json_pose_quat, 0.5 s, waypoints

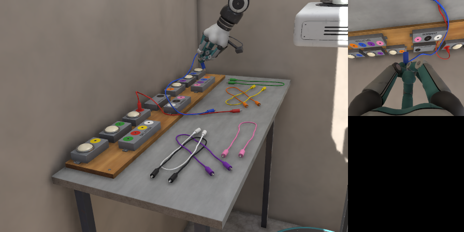R 520 -102 182, 55 0 -84, 72 50 47, 18, tips 0 20 116, -4 5 131, 6 6 143, 15 -15 89, -8 -3 143. Base. Camera 79 1074 473, 41 -83 -38, -91 -42 -5
{"arm": {"position": [0.520, -0.102, 0.182], "rotation": [0.246, 0.477, 0.831, 0.143], "gripper": 0.018, "thumb": [0.000, 0.020, 0.116], "index": [-0.004, 0.005, 0.131], "middle": [0.006, 0.006, 0.143], "ring": [0.015, -0.015, 0.089], "little": [-0.008, -0.003, 0.143]}, "base": [0.000, 0.000, 0.000]}

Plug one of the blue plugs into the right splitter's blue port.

{"arm": {"position": [0.562, -0.236, 0.157], "rotation": [0.344, 0.425, 0.817, 0.182], "gripper": 0.015, "thumb": [0.000, 0.024, 0.112], "index": [-0.015, 0.005, 0.117], "middle": [-0.001, 0.000, 0.137], "ring": [0.012, -0.017, 0.093], "little": [0.000, 0.002, 0.137]}}
